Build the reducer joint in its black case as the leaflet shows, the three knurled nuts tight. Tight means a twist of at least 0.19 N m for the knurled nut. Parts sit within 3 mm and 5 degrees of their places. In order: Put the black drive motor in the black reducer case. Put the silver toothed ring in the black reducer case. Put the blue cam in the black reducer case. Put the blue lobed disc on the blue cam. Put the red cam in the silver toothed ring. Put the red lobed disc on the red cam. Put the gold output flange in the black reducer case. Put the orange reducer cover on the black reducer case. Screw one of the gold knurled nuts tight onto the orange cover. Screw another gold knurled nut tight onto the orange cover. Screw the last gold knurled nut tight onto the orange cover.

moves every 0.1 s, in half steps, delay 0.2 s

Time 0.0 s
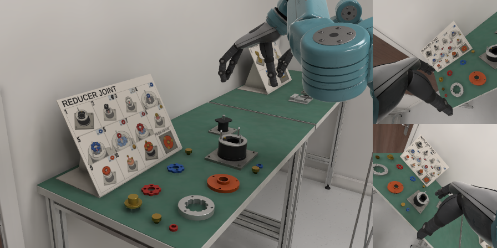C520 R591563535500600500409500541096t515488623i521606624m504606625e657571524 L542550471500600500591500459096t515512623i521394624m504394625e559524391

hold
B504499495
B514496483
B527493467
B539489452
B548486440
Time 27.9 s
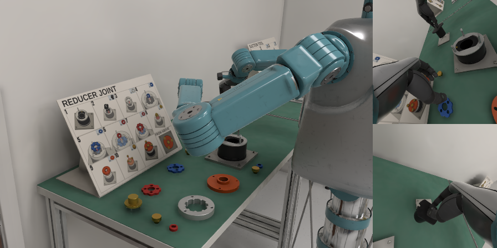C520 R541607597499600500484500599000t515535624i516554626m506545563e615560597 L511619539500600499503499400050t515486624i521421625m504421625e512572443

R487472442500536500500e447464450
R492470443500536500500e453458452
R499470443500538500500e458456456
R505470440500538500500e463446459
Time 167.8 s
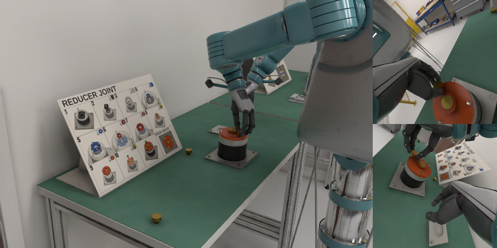C520 R560619598500600500412500452010t516529624i515565626m507543574e627518605 L553614549501600500463500593019t514471624i524437625m506438625e532540511

Lt500501500i500497500m500497500
L500500500500500500500t500501500m500497500
hold
L500500500500490500500
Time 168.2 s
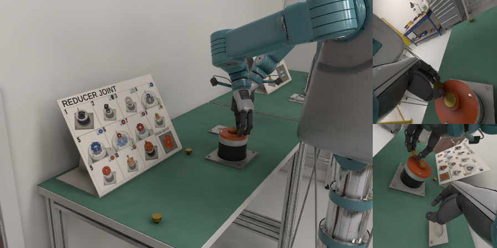C520 R560618598500600500412500452010t516529624i515565626m507543574e627518605 L552614549500600500473500596024t514474624i524434626m506434625e533540512

L500500500500470500500
L500500500502444501500
L500502500502420501500i500499500m500499500e466508459
L500502500501404498500t501500500
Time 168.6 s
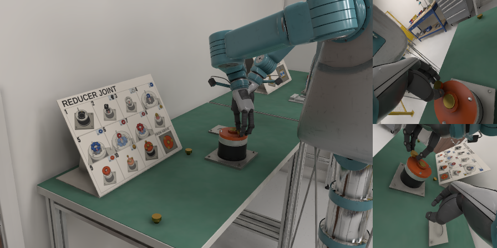C520 R560618598500600500412500452010t516529624i515565626m507543574e627518605 L553614549499600500446499584025t514474624i524434626m506434625e530541509

L498500499501396498500
L498500499501396498500e450510418
L500500500500396500500
L500500500501396498500
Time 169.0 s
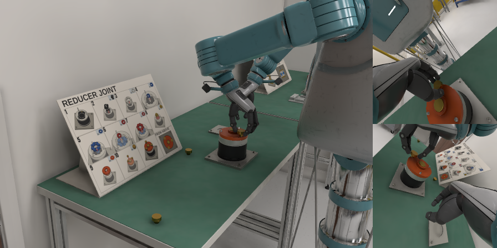C520 R560618598500600500412500452010t516529624i515565626m507543574e627518605 L552614549499600500406499534026t515473624i524433626m506433625e521543495

L500500500501396498500e463502407
L500500500501400498500
L500500500503406500500
L501500498502410501500
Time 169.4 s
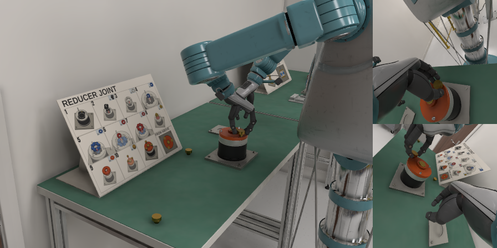C520 R560618598500600500412500452010t516529624i515565626m507543574e627518605 L552614549499600499408499461026t515474624i524433626m506433625e513544478

L504500498501414498500e502522438
L506500499501416498500e526564435
L503500500501410498500e543580440
L497500500502404501500
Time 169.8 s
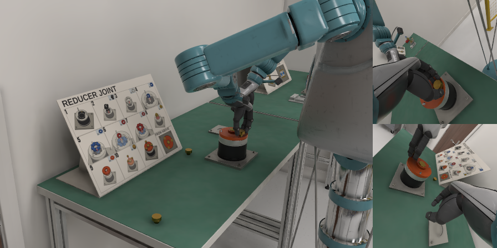C520 R560618598500600500412500452010t516529624i515565626m507543574e627518605 L553614549500600499449499414026t515474624i524433626m506433625e514549464

L497498500502400501500
L500500503502396501500
L500500503500394503500
L500500500499394502500
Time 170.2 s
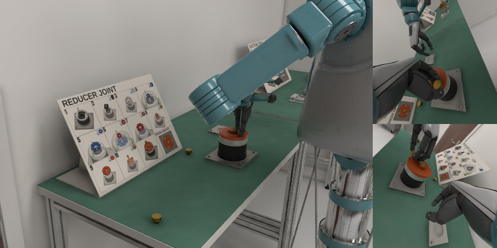C520 R560618598500600500412500452010t516529624i515565626m507543574e627518605 L552614549501600500518500402026t515474624i524433626m506433625e525564459

L500500500499394502500e584560552
L500502500499394502500
L503502500499406502500t500499500i500506500m500505500
L504502498499428502500t501500500
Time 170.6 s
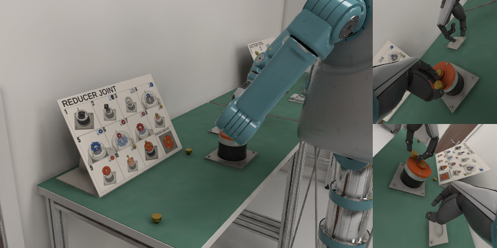C520 R560618598500600500412500452010t516529624i515565626m507543574e627518605 L552614549501600501581500442026t515474624i524433626m506433625e542577468

L503500500499454502500m500505500e537510538
L501500498497478500500t501496499i500502499m500501499
L501500498497506500500t501488498i499505498m500503498
L501500498499532502500t501482496i498508497m500506497
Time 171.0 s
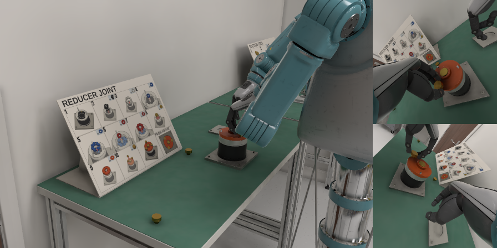C520 R560618598500600500412500452010t516529624i515565626m507543574e627518605 L552614549500600501597500476021t515473624i524438626m506438625e551580475

L500500500500558500500t501483495i498509497m500507497
L500502500500584500500t501484495i498510497m500508497
L500500500500600500500i499511497e412456440
L498500499498604499500
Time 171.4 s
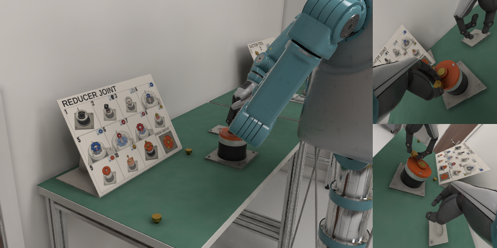C520 R560618598500600500412500452010t516529624i515565626m507543574e627518605 L553614549500600500581501441017t516470624i524438625m506438624e542577468

L500500500498606499500
L501502498500606500500
L501502498500606497500
L500502497500606497500e434418510
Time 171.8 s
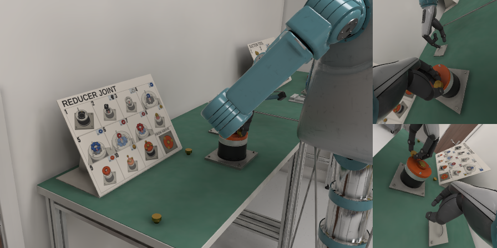C520 R560618598500600500412500452010t516529624i515565626m507543574e627518605 L553614549499600500517500402017t516470624i525439625m506438624e525565459

L500502497500600497500
L500502497498594499500
L498502499498590499500
L498502499498590499500
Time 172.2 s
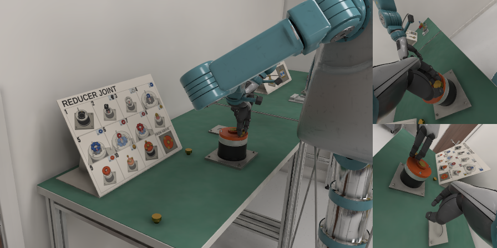C520 R560618598500600500412500452010t516529624i515565626m507543574e627518605 L553614549499600500447499415017t515470624i525439625m506438625e514550464

L498502499500594500500
L498502499500600500500
L498500499498602499500
L498500499498604499500e531490595
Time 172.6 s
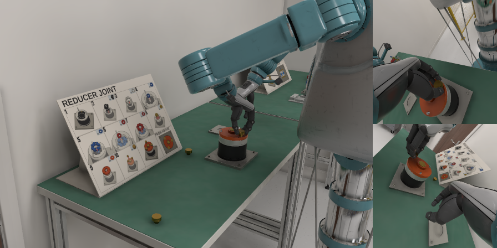C520 R560618598500600500412500452010t516529624i515565626m507543574e627518605 L553614549499600501406499467017t515470624i525439625m506438625e515547477

L500502500498604499500
L500502500500604500500
L500500500499604502500e545482586
L500500500500604503500e544474580
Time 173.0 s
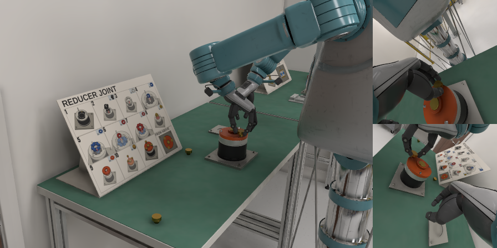C520 R560618598500600500412500452010t516529624i515565626m507543574e627518605 L553614549501600500409500541017t515470624i525439625m506438625e523545496

L500500500499602502500t502486496i498507497m500506498
L500500500500586500500t501495499i499503499m500502499
L500500500500562500500t500501500i500499500m500499500
L498500499500534500500i500499500
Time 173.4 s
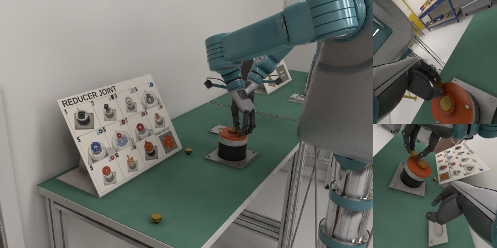C520 R560618598500600500412500452010t516529624i515565626m507543574e627518605 L553614549500600500458500591018t515471624i524439625m506438625e532541510

Lt500501500i500498500m500498500
Lt500502500i500498500m500498500
Lm500498500
hold
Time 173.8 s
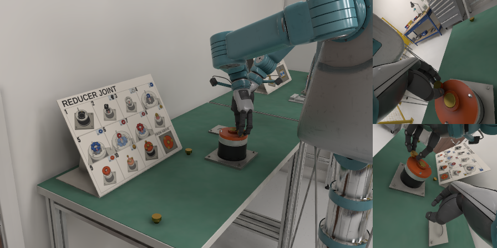C520 R560618598500600500412500452010t516529624i515565626m507543574e627518605 L552614549500600500472500596023t515474624i525436625m506435625e533541511

L502500501500482500500
L502500501500458500500e486502485
L500502500502430501500i500497500m500499500
L497500500502410501500t500499500
L498500499500400500500e453512435
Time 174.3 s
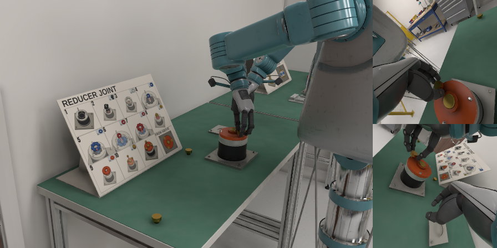C520 R560618598500600500412500452010t516529624i515565626m507543574e627518605 L553614549499600500446499584025t515474624i525435626m506434625e530542508

L500500500501396498500
L500500500501396498500i499500500m500499500
L501500498501396498500e455508407
L500500500501396498500
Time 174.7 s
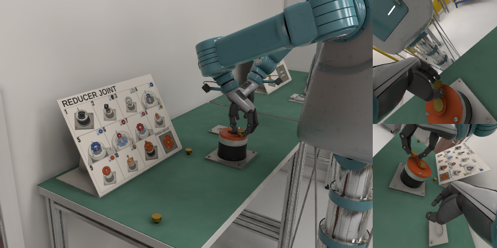C520 R560618598500600500412500452010t516529624i515565626m507543574e627518605 L552614549499600500406499534025t515473624i525433626m506433625e520545493

L500500500501396498500
L500500500501400498500
L501500498503406500500
L504500498503410500500e498520433
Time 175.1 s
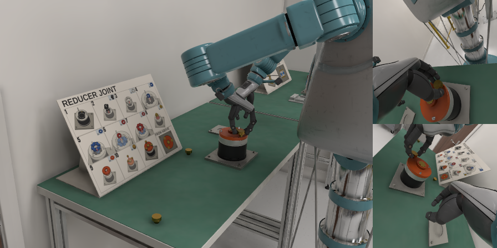C520 R560618598500600500412500452010t516529624i515565626m507543574e627518605 L552614549499600499408499460026t515473624i524433626m506433625e513545475

L506500499501408498500t500501500e525558430
L503500500501404498500e552588434
L497500500502398501500
L497500500500396503500
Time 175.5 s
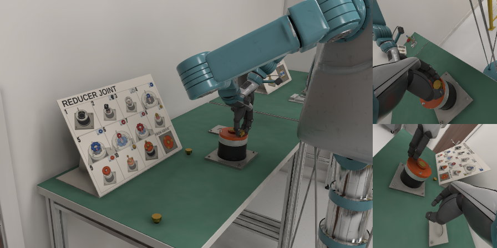C520 R560618598500600500412500452010t516529624i515565626m507543574e627518605 L553614549500600499453499412026t515474624i524433626m506433625e517555461

L499498502502394501500
L500500503502394501500
L502500501500394503500
L502500501499396502500
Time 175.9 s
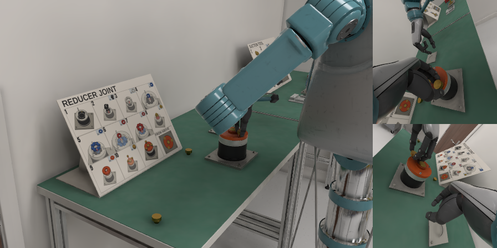C520 R560618598500600500412500452010t516529624i515565626m507543574e627518605 L552614549501600500526500403026t515474624i524433626m506433625e532571458

L500500500499396502500
L501502498499404502500t500496500i500505500m500504500
L504502498499424502500
L503500500497450500500t500501500i500505500m500504500e540508540
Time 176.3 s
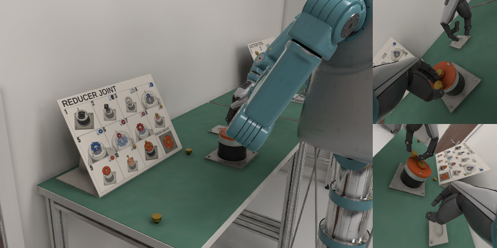C520 R560618598500600500412500452010t516529624i515565626m507543574e627518605 L552614549500600501585500447026t515474624i524433626m506433625e551581469

L503500500497476500500t501498500i500501500m501500500
L502500501499504502500t501491498i499504498m500502499
L503502500499530502500t502484496i499507498m500505498
L500500500500556500500t502483495i499509497m499507497
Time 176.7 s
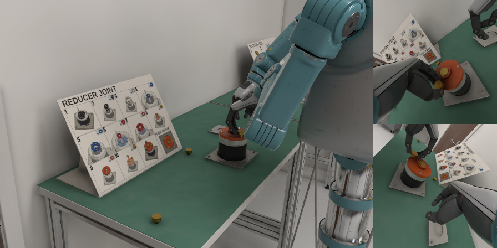C520 R560618598500600500412500452010t516529624i515565626m507543574e627518605 L552614549500600501597500475021t515473624i524437626m507436625e556582474

L500500500498582499500t501483495i499510497m499508497e428476446
L499500502498598499500i498510497
L500500500500604500500
L500500500501604498500e410438454
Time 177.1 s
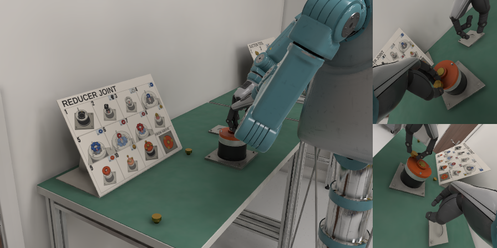C520 R560618598500600500412500452010t516529624i515565626m507543574e627518605 L552614549500600499569500428017t516470624i524438625m506438624e542578464

L500502500500604497500
L498502499498604499500
L500502497500606500500
L498502499500604497500
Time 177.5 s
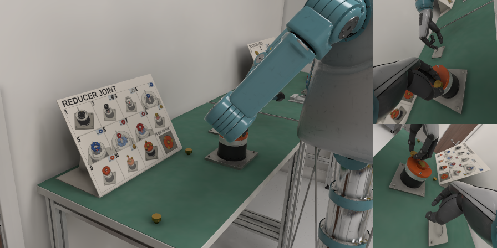C520 R560618598500600500412500452010t516529624i515565626m507543574e627518605 L553614549499600500510500400017t516470624i524438625m506438624e525565458

L498500499500598497500
L498500499500596497500
L498502499498598499500
L500502500500600500500t499484495
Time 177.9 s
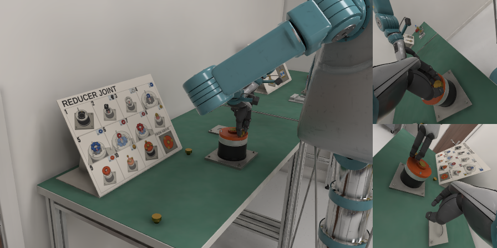C520 R560618598500600500412500452010t516529624i515565626m507543574e627518605 L552614549499600500441500419017t516470624i524438625m505438624e516552465

L500500500500602500500
L500500500498604499500
L500500500498604499500e527484597
L500500500499604502500
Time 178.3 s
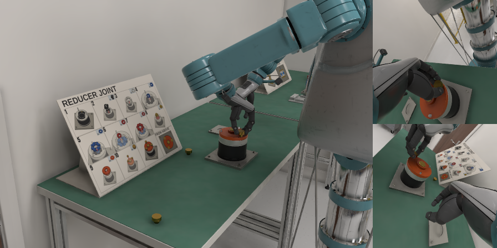C520 R560618598500600500412500452010t516529624i515565626m507543574e627518605 L552614549500600501402500480017t515470624i524438625m505438624e518550482

L500500500499604502500e539476594
L500500500500604500500
L500500500500604500500e545476576
L500500500499600502500t500489497i499507498m500505498
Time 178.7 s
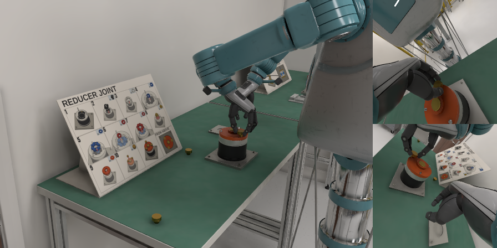C520 R560618598500600500412500452010t516529624i515565626m507543574e627518605 L552614549500600500421500561017t514470624i524438625m505438624e526546501

L500500500499582502500t500497499i500502499m500501499
L500500500500558500500t500501500i500499500m500499500
L500500500502530501500t500501500i500498500m500498500
Lt500501500i500498500m500498500
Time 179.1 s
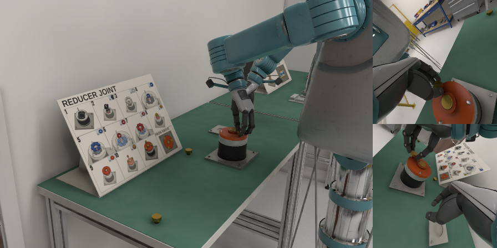C520 R560618598500600500412500452010t516529624i515565626m507543574e627518605 L552614549500600500465500594019t515471624i524438625m505437624e533543510

L500500500500500500500t500501500i500498500m500498500
Lt500501500
hold
L500500500500494500500
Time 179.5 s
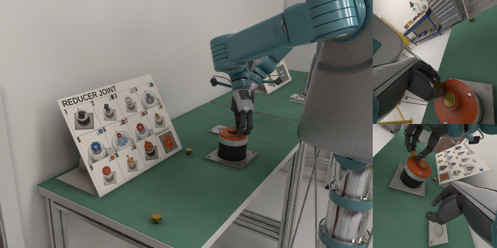C520 R560618598500600500412500452010t516529624i515565626m507543574e627518605 L552614549500600500473500596023t515473624i524435625m505435624e533543511

L500500500500476500500
L500502500500454500500
L500502500500426500500i500499500e471508465
L500500500500406500500
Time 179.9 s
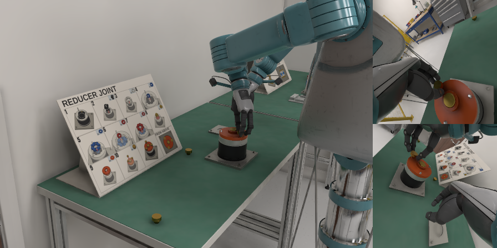C520 R560618598500600500412500452010t516529624i515565626m507543574e627518605 L552614549500600500462500592023t515473624i524435625m505435625e532544509

L500500500500398500500i500498500
L500500497501396498500m500499500
L501500498503396500500m501499501e453512411
L500500500500396500500m501499501
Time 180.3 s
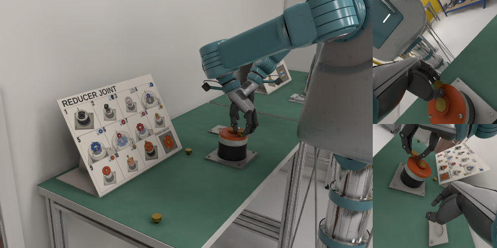C520 R560618598500600500412500452010t516529624i515565626m507543574e627518605 L552614549499600500412499548024t515473624i524433625m505435625e523547496

L500500500501396498500
L500500500501396498500m500499500
L500500500503396500500
L503500500503396500500e492512418
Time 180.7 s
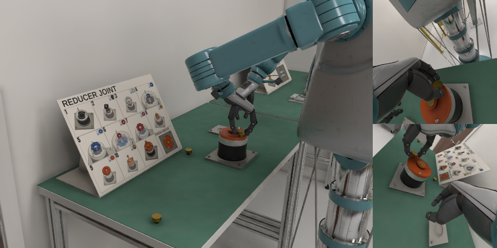C520 R560618598500600500412500452010t516529624i515565626m507543574e627518605 L552614549499600499406499465025t515473624i524433625m506433625e516549477

L506498499503398500500e518546419
L503498500503398500500e544572428
L500500500502394501500
L499500502502394501500
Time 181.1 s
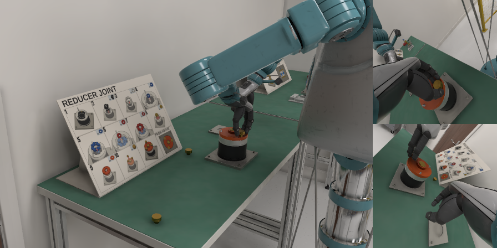C520 R560618598500600500412500452010t516529624i515565626m507543574e627518605 L553614549500600499447499415026t515473624i524433625m506432625e519557461

L499498502502396501500
L499500502502396501500
L499500502500394503500
L500500500500394503500
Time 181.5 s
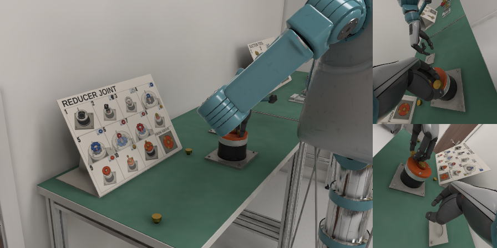C520 R560618598500600500412500452010t516529624i515565626m507543574e627518605 L552614549501600499520499402026t515473624i524433625m506433625e532571457

L502498501500394503500
L502500501499400502500t501497500i500504500m500503500
L503500500499418502500t501496500i500504500m500505500
L503500500498442503500t501500500i500505500m500505500e547508545
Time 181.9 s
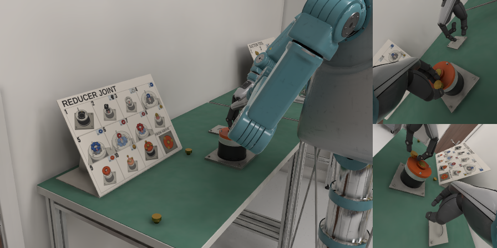C520 R560618598500600500412500452010t516529624i515565626m507543574e627518605 L552614549501600501582500443025t515473624i524434625m506433625e552582468

L500500500498470503500t500499500i500501500m500500499
L500500500499494502500t501492498i499503499m500502499
L501500498500522500500t501486496i499504498m500504498
L500500500500548500500t501492498i500502499m500502499
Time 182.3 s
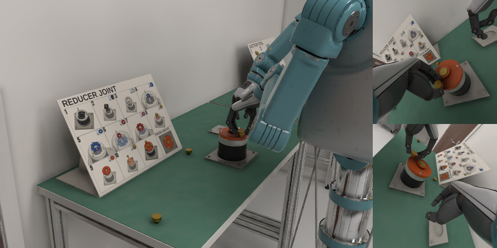C520 R560618598500600500412500452010t516529624i515565626m507543574e627518605 L552614549500600500597500475020t515472624i524437625m506437625e559583473

L499500502500574500500t501492498i500503499m500502499
L499500502500594500500t500491498i499505499m500503499e414470442
L500498500500604500500t500489497m500504499
L500500500498606499500t500487496i499506498m500504498
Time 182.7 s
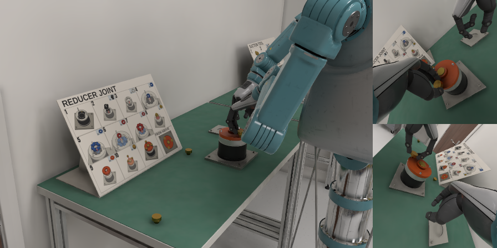C520 R560618598500600500412500452010t516529624i515565626m507543574e627518605 L553614549500600500574501432018t516470624i524437625m506437624e547580464

L500500500498606499500t500485496i499507498m500505498
L500500500501606498500m500506498
L500500500501606498500t501484495i499508498m500507498
L500500500500604497500
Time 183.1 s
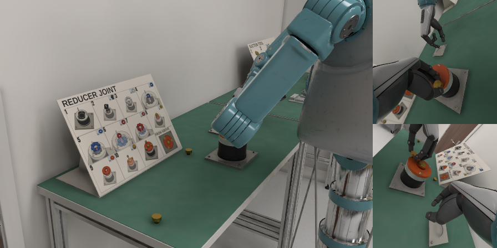C520 R560618598500600500412500452010t516529624i515565626m507543574e627518605 L553614549499600499516499401017t515469624i524437625m506437624e528568457

L500500500500602497500
L500500500500602497500
L500500500500602500500
L500500500500604500500
